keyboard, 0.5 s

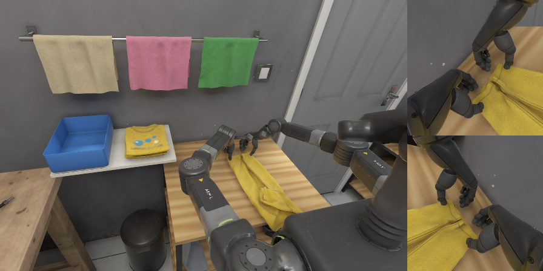R 275 703 865, -8 99 -11, -75 2 67, 38, tips 15 21 125, 21 73 125, 4 74 125, -12 74 122, -27 76 109. L 182 706 832, 13 99 -4, -14 -2 -99, 38, tips 15 -21 124, 21 -73 125, 4 -73 125, -12 -74 122, -28 -75 109. Base. Camera 731, 4 58 81, 100 -6 0

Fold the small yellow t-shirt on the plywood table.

R> f8 i1 j1 x1 L> f8 i1
